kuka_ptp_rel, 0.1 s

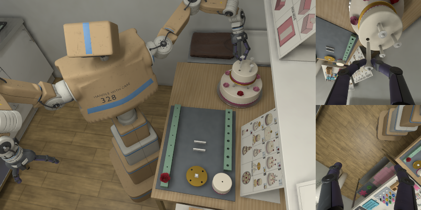R joints -7 146 16 102 -76 54 31, 307 -432 486, 0 0 -100, 0 100 0, 126, tips 0 -74 146, 0 74 147. L joints 59 125 -77 80 -52 42 -35, 158 712 325, 52 -8 -85, 14 99 -1, 7, tips 0 13 145, 0 -10 146. Torso joints 576. Base. Camera 863 -104 1322, -55 20 -81, 48 87 -11

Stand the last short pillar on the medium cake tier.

L: PTP_REL {A1 1.09, A2 -0.09, A3 -1.04, A4 0.96, A5 0.63, A6 -1.43, A7 0.28}
L: GRIP(0.0)
